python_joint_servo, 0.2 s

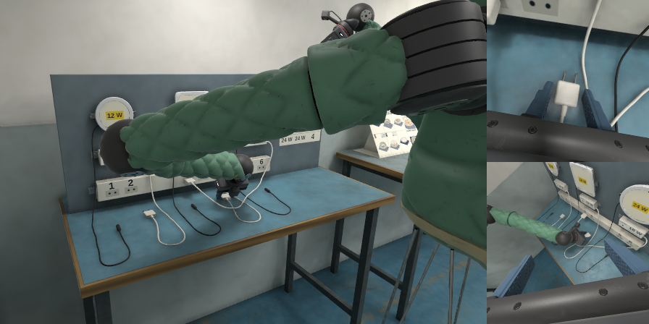R joints 55 34 -25 121 -98 90 11, 705 -103 524, 29 70 -66, 85 -50 -16, 110. L joints 67 39 -97 98 -155 54 76, 863 133 18, 66 -9 -75, -13 -99 0, 46. Torso joints 798. Camera -200 709 527, 81 -50 -30, -52 -86 3
right.servo_j([0.956, 0.595, -0.443, 2.111, -1.707, 1.576, 0.191])
right.gripper.move(0.110)
left.servo_j([1.163, 0.686, -1.688, 1.712, -2.713, 0.943, 1.335])
left.gripper.move(0.046)
torso.move(0.798)

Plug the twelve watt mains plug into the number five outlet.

left.servo_j([1.163, 0.687, -1.688, 1.712, -2.712, 0.943, 1.334])
left.gripper.move(0.006)
